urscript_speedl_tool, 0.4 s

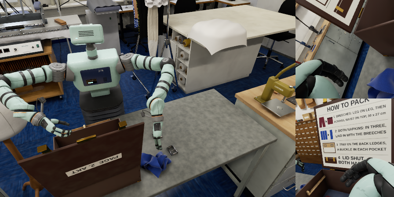R -381 634 614, 74 57 36, 44 0 -90, 41, tips 12 13 104, 18 66 106, 3 67 105. L 44 773 635, 16 99 -5, 2 5 100, 52, tips 12 -7 104, 17 -72 106, 3 -72 105. Base. Camera 935, -1 61 80, 100 2 0

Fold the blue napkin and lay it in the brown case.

speedl(in_tool([0.000, 0.000, 0.000, 0.00, 0.00, 0.00]), a=5) # right
rq_move(124) # right
set_thumb([0.000, 0.000, 0.000]) # right
set_index([0.000, 0.000, 0.000]) # right
set_middle([0.000, 0.000, 0.000]) # right
speedl(in_tool([0.024, -0.018, 0.056, 0.10, -0.22, 0.57]), a=5) # left
rq_move(90) # left
set_thumb([0.000, 0.000, 0.000]) # left
set_index([0.000, 0.000, 0.000]) # left
set_middle([0.000, 0.000, 0.000]) # left
set_base([0.000, 0.000, 0.000])
